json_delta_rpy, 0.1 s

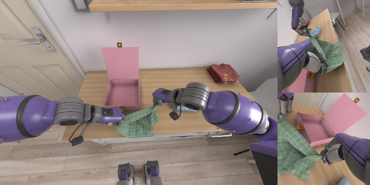R 373 -124 871, 0 0 -100, 83 56 0, 0, tips 14 52 122, 23 52 126, 3 46 125, -13 47 122. L 297 83 853, 0 0 -100, -25 97 0, 0, tips 12 -46 123, 21 -48 125, 3 -49 127, -12 -47 121. Base. Head -5 55. Camera 155 -6 1309, 57 -5 -82, -9 -100 0

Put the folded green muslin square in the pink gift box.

{}
